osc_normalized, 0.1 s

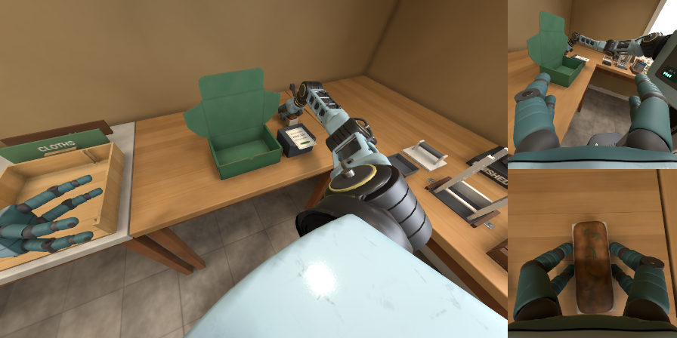R 536 -713 30, 55 -24 -80, -40 -92 0, 49, tips 19 -34 131, 19 31 131, -19 33 131, -19 -32 131. L 439 70 228, -23 -97 -7, -95 20 26, 112, tips 19 66 131, 19 -66 131, -19 -66 131, -19 66 131. Base. Head -44 51. Camera 108 -56 519, 45 -44 -77, -70 -71 0

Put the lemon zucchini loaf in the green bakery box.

[0.000, -0.001, 0.054, 0.000, 0.000, 0.000, 0.41, 0.000, 0.000, 0.000, 0.000, 0.000, 0.000, 0.000, 0.000, 0.000, 0.000, 0.000, 0.000, 0.000, 0.000, 0.005, -0.018, 0.160, 0.028, -1.00, 0.000, 0.000, 0.000, 0.000, 0.000, 0.000, 0.000, 0.000, 0.000, 0.000, 0.000, 0.000, 0.000, 0.000, 0.000, 0.000, 0.000]
